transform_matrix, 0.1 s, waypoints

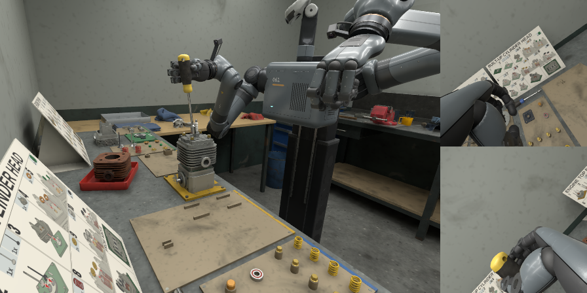R 595 -32 384, 61 79 -10, 79 -62 -6, 25, tips 18 25 123, 25 67 125, 6 66 125, -14 64 121. L 539 374 318, 0 0 -100, -100 0 0, 6, tips 17 -30 108, 25 -62 109, 6 -44 75, -13 -40 66. Base. Camera 977 583 379, -62 -73 -29, -77 64 4
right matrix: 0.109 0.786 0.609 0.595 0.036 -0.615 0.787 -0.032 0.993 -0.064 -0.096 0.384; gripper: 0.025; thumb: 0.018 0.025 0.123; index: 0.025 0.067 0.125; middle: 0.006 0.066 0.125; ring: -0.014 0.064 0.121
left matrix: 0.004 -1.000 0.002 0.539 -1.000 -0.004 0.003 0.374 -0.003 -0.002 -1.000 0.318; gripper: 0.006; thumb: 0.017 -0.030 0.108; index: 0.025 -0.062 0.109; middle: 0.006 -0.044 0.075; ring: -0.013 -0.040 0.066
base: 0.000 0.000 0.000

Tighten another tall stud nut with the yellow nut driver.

right matrix: 0.142 0.909 0.392 0.601 0.066 -0.404 0.912 -0.014 0.988 -0.104 -0.118 0.383; gripper: 0.010; thumb: 0.022 0.070 0.102; index: 0.023 0.039 0.114; middle: 0.006 0.052 0.119; ring: -0.014 0.055 0.118
left matrix: 0.017 -1.000 0.001 0.540 -1.000 -0.017 0.005 0.375 -0.005 -0.001 -1.000 0.318; gripper: 0.007; thumb: 0.017 -0.031 0.107; middle: 0.006 -0.043 0.074
base: 0.000 0.000 0.001
